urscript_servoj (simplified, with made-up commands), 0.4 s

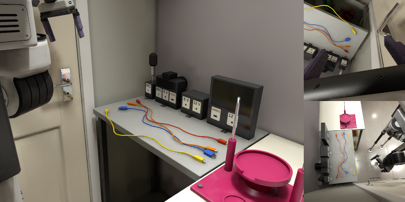R joints -105 110 60 107 -122 -98 144, 559 264 350, 21 -9 -97, -37 92 -16, 110. Torso joints 685. Base. Camera 2 -508 443, 77 54 -35, 58 -82 2
servoj([-1.8287, 1.9146, 1.0406, 1.8710, -2.1258, -1.7091, 2.5059])
rq_move(0)
set_torso([0.685])
set_base([0.000, 0.000, 0.0000])

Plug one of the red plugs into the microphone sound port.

servoj([-1.7291, 1.9428, 1.1141, 1.9168, -2.0639, -1.6667, 2.0074])
rq_move(146)
set_base([0.000, 0.000, -0.0001])
